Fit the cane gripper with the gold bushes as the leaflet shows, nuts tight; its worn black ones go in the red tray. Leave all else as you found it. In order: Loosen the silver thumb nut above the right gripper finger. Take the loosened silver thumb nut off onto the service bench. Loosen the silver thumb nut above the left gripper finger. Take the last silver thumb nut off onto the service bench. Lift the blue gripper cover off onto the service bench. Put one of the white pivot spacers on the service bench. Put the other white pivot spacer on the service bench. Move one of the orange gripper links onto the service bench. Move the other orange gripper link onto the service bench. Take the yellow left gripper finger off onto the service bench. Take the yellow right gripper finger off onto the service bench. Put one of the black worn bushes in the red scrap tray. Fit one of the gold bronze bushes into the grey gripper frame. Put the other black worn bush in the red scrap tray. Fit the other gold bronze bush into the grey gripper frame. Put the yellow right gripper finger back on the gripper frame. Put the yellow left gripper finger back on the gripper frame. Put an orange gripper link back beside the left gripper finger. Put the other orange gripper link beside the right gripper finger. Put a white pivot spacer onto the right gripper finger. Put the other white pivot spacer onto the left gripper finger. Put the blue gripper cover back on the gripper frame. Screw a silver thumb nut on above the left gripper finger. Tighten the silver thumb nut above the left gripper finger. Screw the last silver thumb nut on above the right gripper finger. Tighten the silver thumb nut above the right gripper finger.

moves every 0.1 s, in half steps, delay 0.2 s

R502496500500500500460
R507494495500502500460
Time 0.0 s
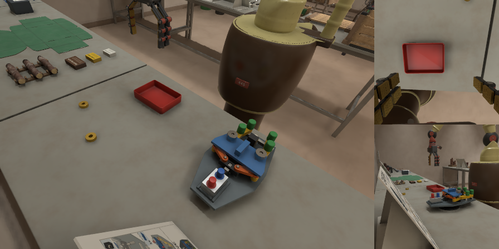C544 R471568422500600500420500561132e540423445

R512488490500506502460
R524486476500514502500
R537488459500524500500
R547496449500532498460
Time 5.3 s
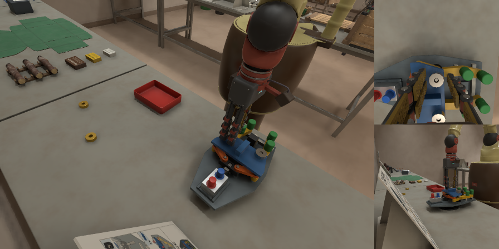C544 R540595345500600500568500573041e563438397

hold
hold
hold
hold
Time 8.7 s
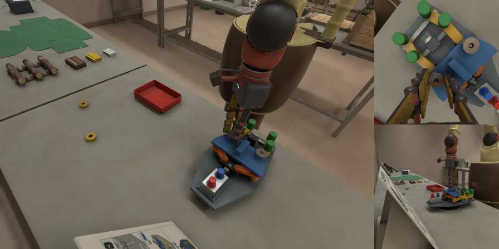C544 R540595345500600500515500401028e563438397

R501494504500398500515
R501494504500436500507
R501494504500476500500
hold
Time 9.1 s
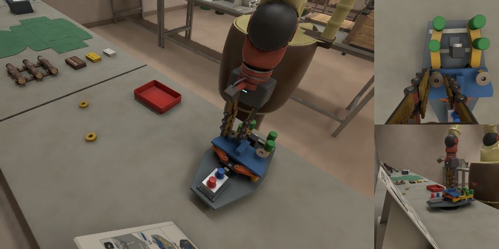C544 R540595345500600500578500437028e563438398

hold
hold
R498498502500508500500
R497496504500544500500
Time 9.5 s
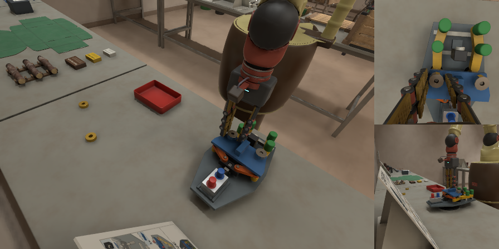C544 R540595345499600500581500441035e563438398

R499496504500584498500
R499496504500602498500
R499498504500606500500
R500496502500606502500
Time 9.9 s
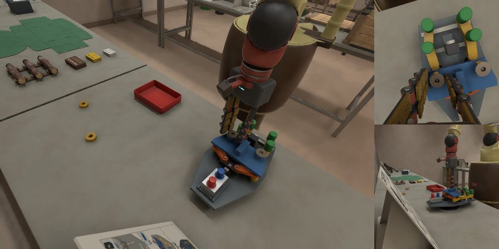C544 R540595345500600500549500413035e563438398

R500496502500606500500
R500496502500608500500
R499498504500608500500
R500498502498606500500
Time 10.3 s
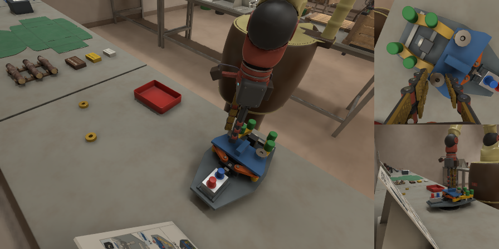C544 R540595345500600500472500404035e563438398

R500496502498606500500
R499496504500606500500
R499496504500606500500
R500496502500606500500
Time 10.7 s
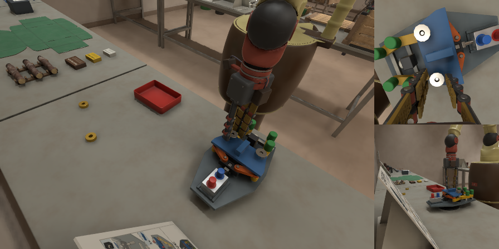C544 R540595345500600500411500454035e563438398

R500496502500606498500
R500498502500606498500
R500498502500606500500
R500496502500606500500
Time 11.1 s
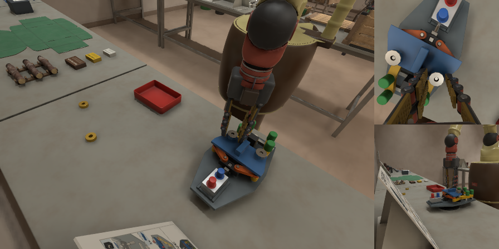C544 R540595345500600500402500522035e563438398

R499496504498608500500
R499496504498608500500
R501496504500606500500
R500496502500606500500
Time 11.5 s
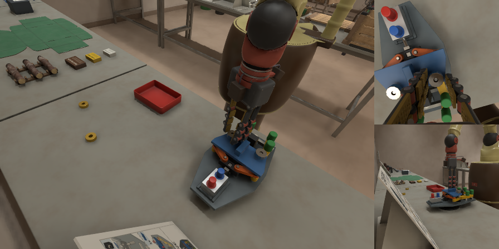C544 R540595345500600500457500590035e563438398

R500498502500606500500
R500498502500606500500
R500496502500606500500
R502496502498606500500
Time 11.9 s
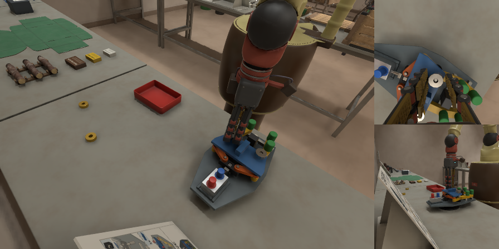C544 R540595345500600500535500594035e563438398

R502496502498606500500
R502496502500606500500
R500496500500600500500
R500498500500562500500
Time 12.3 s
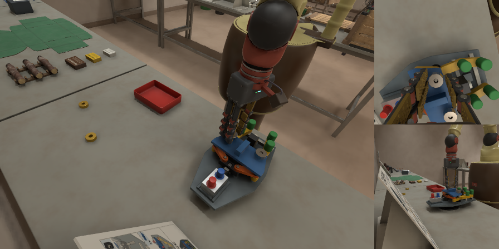C544 R540595345500600500591500541035e563438398

R500498502500522500500
hold
R499496504498500500482
hold
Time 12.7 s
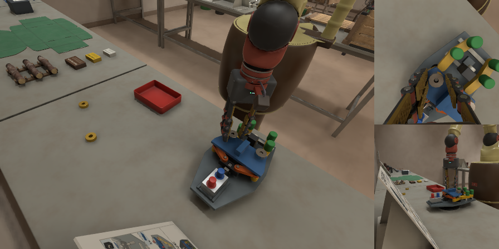C544 R540595345500600500600500503035e563438398

hold
hold
hold
R502496502
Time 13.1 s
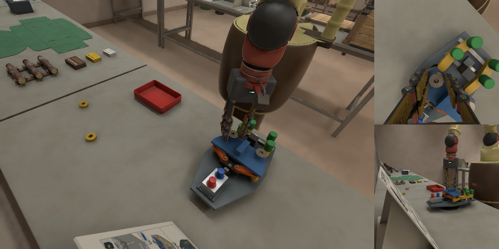C544 R540595345500600500600500504031e563438398

hold
hold
hold
hold
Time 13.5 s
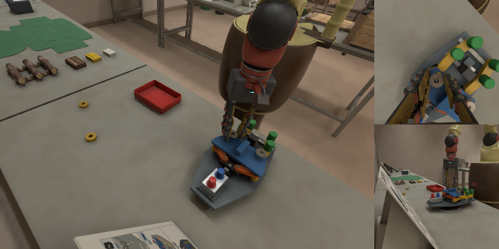C544 R540595345500600500600500503028e563438398

R502496502500454500500
R502496502500410500500
R502496502500394500500
R502496500500392500500
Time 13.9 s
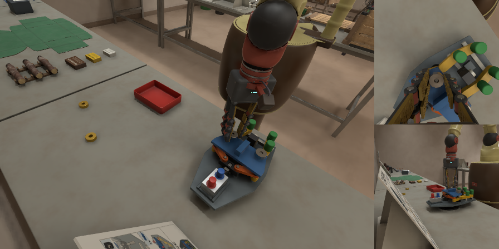C544 R540595345500600500597500526028e563438398

R502496500500392500500
R502496500500392500500
R502496500500392500500
R504496503500392500500
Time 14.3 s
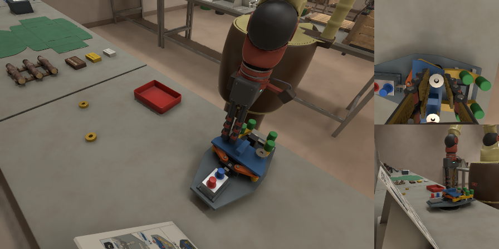C544 R540595345499600500549500587028e563438398

R504496503500392498500
R504496503500392498500
R504496503500392498500
R504496503500392500500
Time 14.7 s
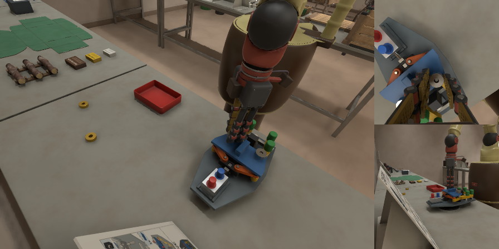C544 R540595345499600500472500596028e563438398

R504496503500392500500
R503498505502392500500
R503498505502392500500
R503498505502392500500
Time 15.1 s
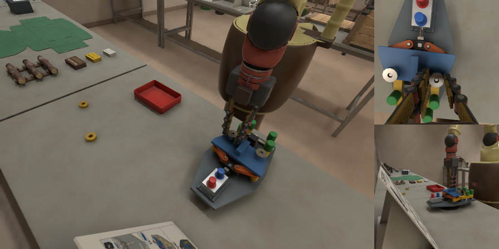C544 R540595345500600499411500546028e563438398

R501498504500392500500
R501498504500392500500
R501498504500392500500
R501498504500392500500
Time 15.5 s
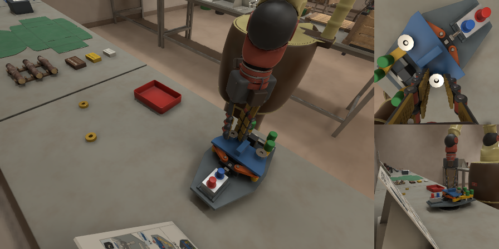C544 R540595345500600500405500468028e563438398

R501498504500392500500
R501498504500394502500
R501498504500394502500
R499498504500392500500
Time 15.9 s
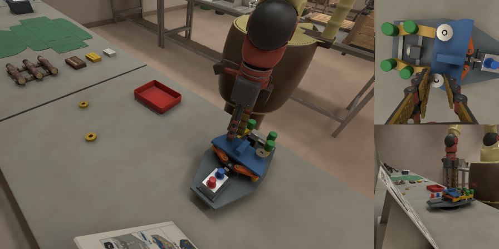C544 R540594345500600500457500410028e563438398

R499498504500394500500
R499498504500394500500
R500498502500394502500
R500498502500400502514
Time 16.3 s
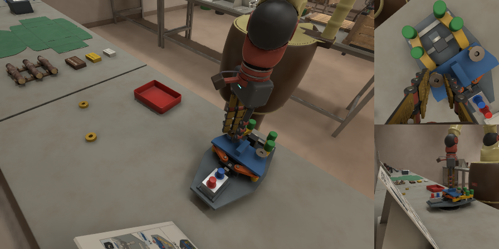C544 R540594345500600500535500406028e563438398

R500498502500438500507
R500498502500478500500
hold
hold
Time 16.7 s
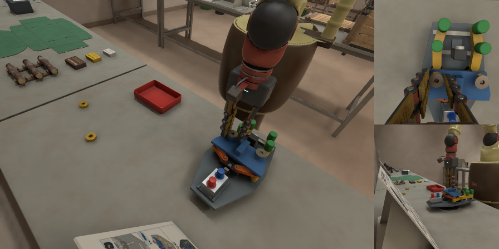C544 R540594345500600500580500441028e563438398

hold
R500496502500508500500
R499496504500544500500
R499496504500584500500
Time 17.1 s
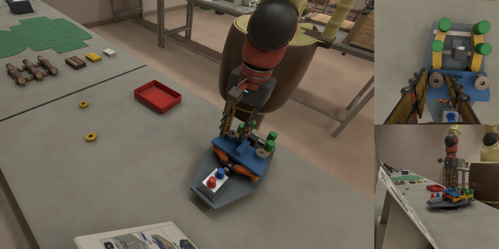C544 R540595345500600500580500440035e563438398

R499496504500604500500
R500496502500606500500
R500498502500606500500
R499498504500606500500
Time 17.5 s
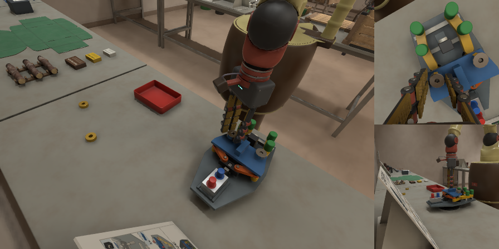C544 R540595345500600500531500405035e563438398

R499496504500606500500
R500496502498606500500
R500496502498608500500
R499498504500608500500
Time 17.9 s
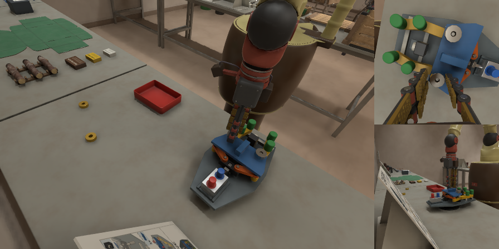C544 R540595345500600500453500412035e563438398

R500496502500606500500
R500496502500606500500
R500496502500606500500
R499498504500606500500
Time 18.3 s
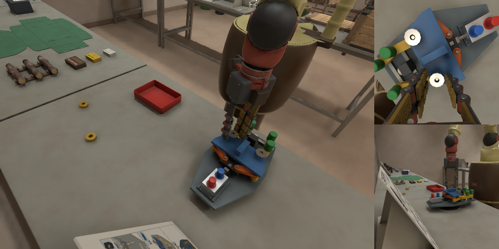C544 R540595345500600500404500472035e563438398

R499498504500606500500
R500496502500606498500
R500496502498606500500
R500496502498606500500
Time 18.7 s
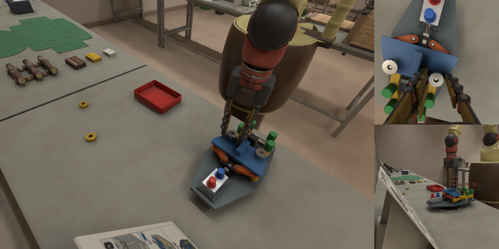C544 R540595345500600500413499550035e563438398

R501496504500606500500
R500496502500606500500
R500498502500606500500
R500498502498608500500
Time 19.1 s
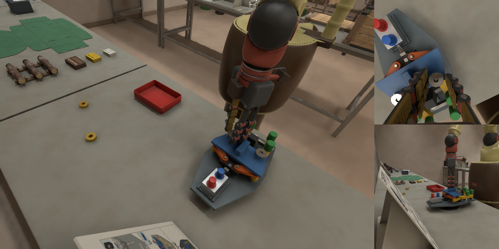C544 R540595345500600500475500597035e563438398

R499496504498608500500
R499496504500606500500
R502496502500606498500
R502496500500606500500
